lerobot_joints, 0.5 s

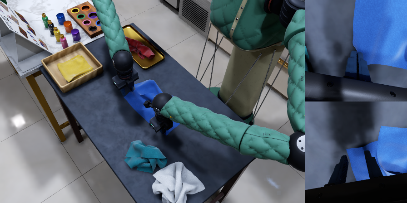R joints 85 34 -108 110 -101 72 162, 669 -56 42, -2 0 -100, -99 -11 2, 36. L joints 79 50 -105 117 74 -72 -14, 630 202 20, -3 -1 -100, -99 -11 3, 2. Torso joints 726. Base. Camera 992 712 1104, -30 -50 -81, -86 51 0
{"right_j1.pos": 84.6, "right_j2.pos": 33.7, "right_j3.pos": -108.3, "right_j4.pos": 109.9, "right_j5.pos": -101.2, "right_j6.pos": 71.8, "right_j7.pos": 162.2, "right_grip.pos": 32, "left_j1.pos": 79.2, "left_j2.pos": 50.3, "left_j3.pos": -105.4, "left_j4.pos": 116.9, "left_j5.pos": 73.9, "left_j6.pos": -72.4, "left_j7.pos": -13.6, "left_grip.pos": 1, "t1.pos": 726.4, "forward.pos": 0.0, "left.pos": 0.0, "turn_left.pos": 0.0}

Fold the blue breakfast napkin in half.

{"right_j1.pos": 83.3, "right_j2.pos": 33.1, "right_j3.pos": -108.6, "right_j4.pos": 108.3, "right_j5.pos": -102.0, "right_j6.pos": 71.1, "right_j7.pos": 161.5, "right_grip.pos": 32, "left_j1.pos": 79.2, "left_j2.pos": 50.3, "left_j3.pos": -105.3, "left_j4.pos": 116.9, "left_j5.pos": 73.9, "left_j6.pos": -72.4, "left_j7.pos": -13.6, "left_grip.pos": 0, "t1.pos": 726.1, "forward.pos": 0.0, "left.pos": 0.0, "turn_left.pos": 0.0}
